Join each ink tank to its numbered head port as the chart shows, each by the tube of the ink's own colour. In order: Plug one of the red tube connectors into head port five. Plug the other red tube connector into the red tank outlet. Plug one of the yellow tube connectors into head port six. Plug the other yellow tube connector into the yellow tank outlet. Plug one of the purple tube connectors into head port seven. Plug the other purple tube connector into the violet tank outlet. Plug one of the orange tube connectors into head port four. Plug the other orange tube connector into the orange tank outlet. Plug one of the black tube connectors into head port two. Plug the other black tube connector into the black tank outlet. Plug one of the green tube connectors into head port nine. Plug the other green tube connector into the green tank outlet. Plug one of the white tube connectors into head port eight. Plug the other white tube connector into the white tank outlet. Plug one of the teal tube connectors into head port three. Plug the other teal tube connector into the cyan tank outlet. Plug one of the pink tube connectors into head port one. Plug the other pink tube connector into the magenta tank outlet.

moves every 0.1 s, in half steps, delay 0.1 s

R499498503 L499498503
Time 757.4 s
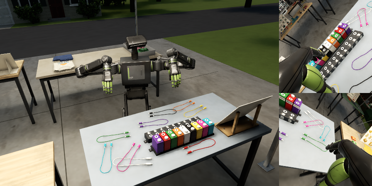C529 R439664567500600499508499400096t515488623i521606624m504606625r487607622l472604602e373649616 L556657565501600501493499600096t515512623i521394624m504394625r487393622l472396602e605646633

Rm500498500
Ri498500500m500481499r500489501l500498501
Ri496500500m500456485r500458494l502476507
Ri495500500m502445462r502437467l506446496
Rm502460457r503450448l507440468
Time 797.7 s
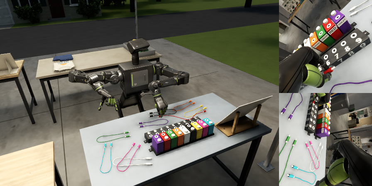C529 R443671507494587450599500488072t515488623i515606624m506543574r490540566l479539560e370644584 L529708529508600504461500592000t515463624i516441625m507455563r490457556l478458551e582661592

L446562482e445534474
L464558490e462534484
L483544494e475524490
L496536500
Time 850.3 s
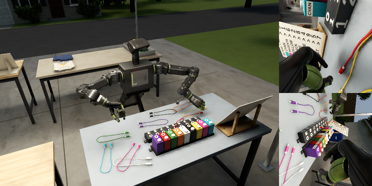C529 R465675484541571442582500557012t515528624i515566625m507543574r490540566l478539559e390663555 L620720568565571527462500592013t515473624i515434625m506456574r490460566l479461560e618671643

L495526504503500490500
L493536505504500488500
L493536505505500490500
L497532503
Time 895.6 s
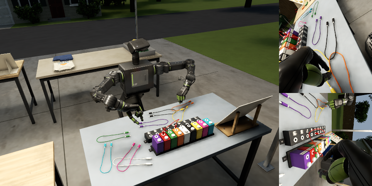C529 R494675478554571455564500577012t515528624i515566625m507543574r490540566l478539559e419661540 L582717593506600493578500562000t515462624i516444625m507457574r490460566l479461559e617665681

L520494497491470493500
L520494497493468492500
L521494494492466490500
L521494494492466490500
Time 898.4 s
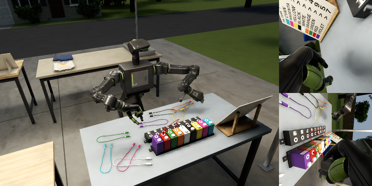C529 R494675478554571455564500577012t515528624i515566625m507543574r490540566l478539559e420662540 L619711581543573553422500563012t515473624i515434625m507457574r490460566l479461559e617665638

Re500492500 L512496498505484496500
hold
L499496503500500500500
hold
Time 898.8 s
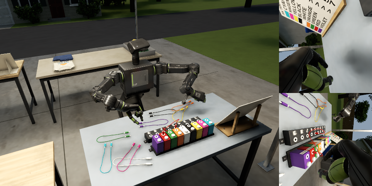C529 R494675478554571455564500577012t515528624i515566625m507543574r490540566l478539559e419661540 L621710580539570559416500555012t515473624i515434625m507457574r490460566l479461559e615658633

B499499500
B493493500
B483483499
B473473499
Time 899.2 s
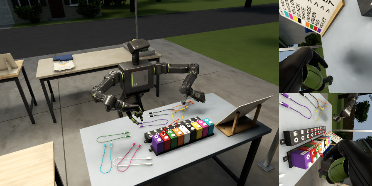C529 R493676479554571455564500577012t515528624i515566625m507543574r490540566l478539559e418661541 L619711581538571560416499555012t515473624i515434625m507457574r490460566l479461559e613658633

B467467499
B465465499
B470470499
B480480499
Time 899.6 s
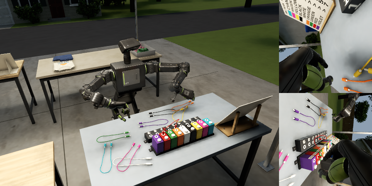C529 R470675488555570454564500577012t515528624i515566625m507543574r490540566l478539559e399661548 L598709589539571559417500555012t515473624i515434625m507457574r490460566l479461559e596658640

B492492499
hold
L510506498
hold
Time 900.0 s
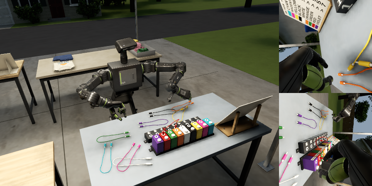C529 R468676489554571455564500577012t515528624i515566625m507543574r490540566l478539559e393661551 L595711590539571559417500555012t515473624i515434625m507457574r490460566l479461559e589658643

hold
hold
hold
hold
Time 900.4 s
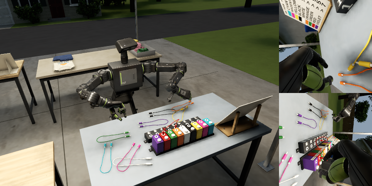C529 R467675489554571454564500576012t515528624i515566625m507543574r490540566l478539559e393661551 L595710590539571559417500555012t515473624i515434625m507457574r490460566l479461559e589658642

hold
hold
L500518504e499500496
L498536507e498498494
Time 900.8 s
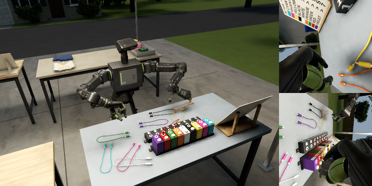C529 R467675489554571455564500577012t515528624i515566625m507543574r490540566l478539559e393661551 L595711590539571559417500555012t515473624i515434625m507457574r490460566l479461559e589658642

L498544505e496498491
L499542503e495500487
L501524502e497500493
L499508503e499500496
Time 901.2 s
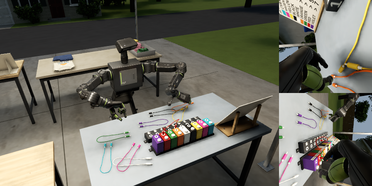C529 R467675489554571455564500577012t515528624i515566625m507543574r490540566l478539559e393661551 L595720591539570559417500555012t515473624i515434625m507457574r490460566l479461559e588658640

Le500498500
hold
hold
L502506499505498496500
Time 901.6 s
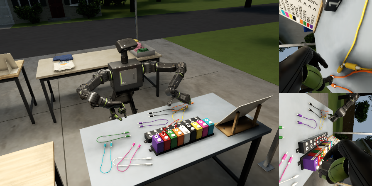C529 R467675489554571455564500577012t515528624i515566625m507543574r490540566l478539559e393661551 L595721591539571559417500555012t515473624i515434625m507457574r490460566l479461559e588658640

L506518498510498492500
L507528497514498491500
L507530497514498491500
L504528499511498494500
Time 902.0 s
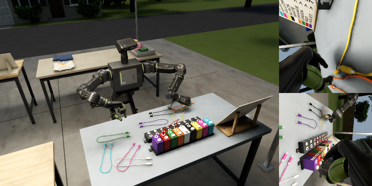C529 R467675489554571455564500577012t515528624i515566625m507543574r490540566l478539559e393661551 L596725590542563565416500554012t515473624i515434625m507457574r490460566l479461559e587660636

L503524501
L501520502502500499500
L501518502
hold
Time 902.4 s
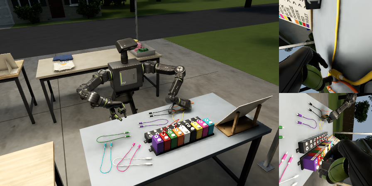C529 R467675489554571455564500577012t515528624i515566625m507543574r490540566l478539559e393661551 L597731590543560568415500553012t515473624i515434625m507457574r490460566l479461559e585664632

L499502503
hold
Li500499500
hold
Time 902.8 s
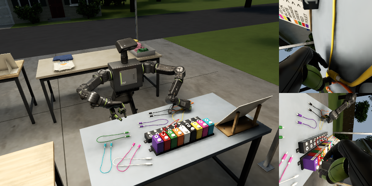C529 R467675489554571455564500577012t515528624i515566625m507543574r490540566l478539559e393661551 L597731590543560568415500553012t515473624i515434625m507457574r490460566l479461559e585664632

hold
L501502502t501500501
L501506502
hold
L501506502500500500500
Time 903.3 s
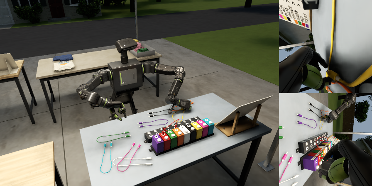C529 R467675489554571455564500577012t515528624i515566625m507543574r490540566l478539559e393661551 L597731590543560568415500553012t514472625i515434625m507457574r490460566l479461559e585665632

Lt502501500
hold
L501504502t503501500
L501500502
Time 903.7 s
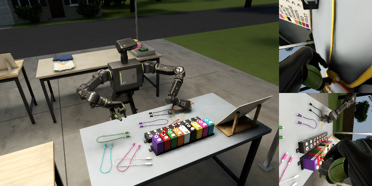C529 R467675489554571455564500577012t515528624i515566625m507543574r490540566l478539559e393661551 L597731590543559568415500553012t514473625i515434625m507457574r490460566l479461559e584665631

L499496503
Lt503500500
Lt503500500
hold
hold
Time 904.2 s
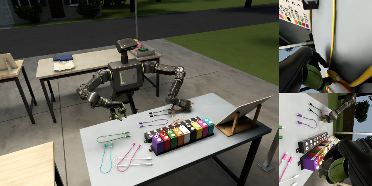C529 R467675489554571455564500577012t515528624i515566625m507543574r490540566l478539559e393661551 L597731590543560568415500553013t515473624i515434625m507457574r490460566l479461559e585664632

L501498502t501495500i500505500
Lt500495500
Lt500495500i500505500
Lt500495500i501506500
Lt500495500i501505500
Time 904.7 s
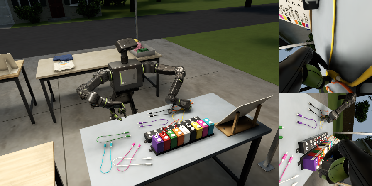C529 R467675489554571455564500577012t515528624i515566625m507543574r490540566l478539559e393661551 L597731590543560568415500553006t515469625i515438626m507457574r490460566l479461559e585664632

Lt500495500i501506500
Lt500497499i500504499
Lt501492497i502510496m500500499r500499498l500500499
Lt501489496i502512495m500500497r500500497l501500497
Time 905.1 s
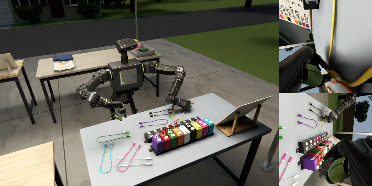C529 R467675489554571455564500577012t515528624i515566625m507543574r490540566l478539559e393661551 L597731590543560568415500553002t515466625i516441626m507457574r490460566l479461559e585664632

Lt501493498i501507498r500500497
Lm500500497r500500497l501499497
Li501507498m500500497r500500497
Lm500500497r500500497l500500498
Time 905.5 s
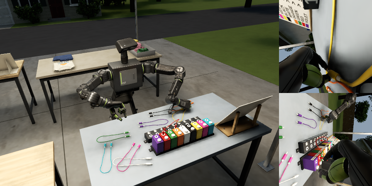C529 R467675489554571455564500577012t515528624i515566625m507543574r490540566l478539559e393661551 L597731590543560568415500553001t515465624i516442626m507457571r490460563l479461556e585664632

Lm500500497r500500497l500500498
hold
Lm500500497r500499498l500499498
hold
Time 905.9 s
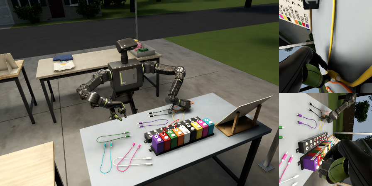C529 R467675489554571455564500577012t515528624i515566625m507543574r490540566l478539559e393661551 L597731590543560568415500553001t515466624i516442626m507456567r490460559l479460553e585664632

hold
Re506500498 L499480503m500499499r499499499e499486498
L499462503
L499450503
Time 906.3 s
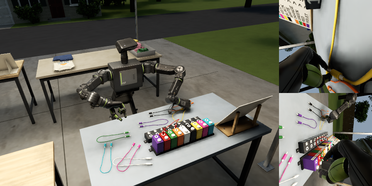C529 R467676489554571455564500577012t515528624i515566625m507543574r490540566l478539559e393661551 L597729590543560568415500553002t515466624i516442626m507456565r490459558l479459552e585663632

L501448502
L499450503
L499458503
L500472500
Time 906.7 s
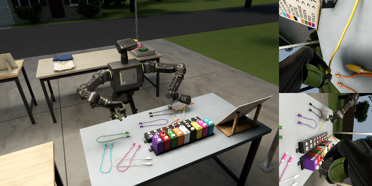C529 R467675489554571455564500577012t515528624i515566625m507543574r490540566l478539559e393661551 L597718590543560568415500553002t515466624i516442626m507455565r490458558l479459552e586658634

hold
hold
hold
R525498497500502500500 L496466500491500505500e498464507
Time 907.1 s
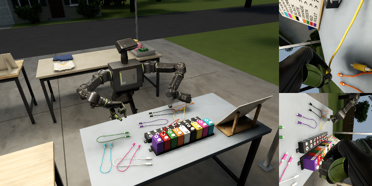C529 R467675489554571455564500577012t515528624i515566625m507543574r490540566l478539559e393661551 L597716590543560568415500553002t515466624i516442626m507455565r490458558l479459552e586657635

R553500493500506500500 L493430494483498511500e501446519
R577502488498508501500 L492404490477498513500t500492497i501508497r500499500l500499500e501436530
R588504484498510501500 L491396488476498516500t500493498i501507498e498436533
R582502486500510500500 L491390486474498516500e494434534
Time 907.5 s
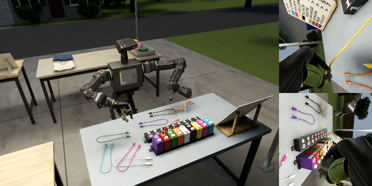C529 R480676486552571452568500574012t515528624i515566625m507543574r490540566l478539559e400660549 L595701588537571560415500552002t515466624i516442626m507455565r490458558l478459552e586647639

R563500491499508498500 L489390489474498516500t501493498e492442535
R533498496 L488390490474498516500e490450531
L488388490474496516500e487450528
L489390487473496514500e485454523
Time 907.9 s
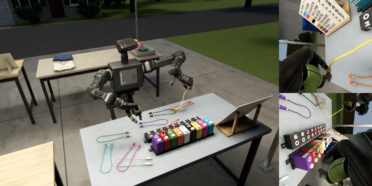C529 R491677484550571450571500571012t515528624i515566625m507543574r490540566l478539559e413659549 L593678584526586545414500551002t515465624i516442626m507455565r490458558l478458552e585634647

R496500501 L489392487473498514500e486464518
L489390489473498514500e488474513
L489390489473498514500e489480504
L489394489475498514500e487476499
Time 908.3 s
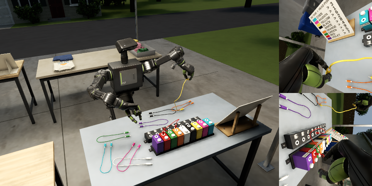C529 R491677484550571450571500571012t515528624i515566625m507543574r490540566l478539559e413659549 L591655580515595527413500549002t515465624i516442626m507455565r490458558l478458552e582626652

L489394489473498514500e482472498
L490392491471498515500e480470497
L495396493471496515500e477472496
L511404496470498516500e484478502
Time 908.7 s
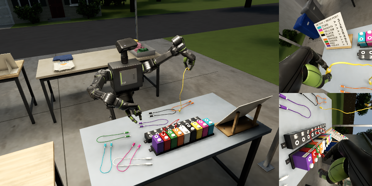C529 R491677484550571450571500571012t515528624i515566625m507543574r490540566l478539559e413659548 L589632576503600507412500547002t515465624i516442626m507455565r490458558l478458552e578620652

L530420501468498516500
L553444510466498517500i501508497
L573464517465498515500t502491497i502510496m500500499r500499499l500500499
L588482522465500515500t502490497i502511496
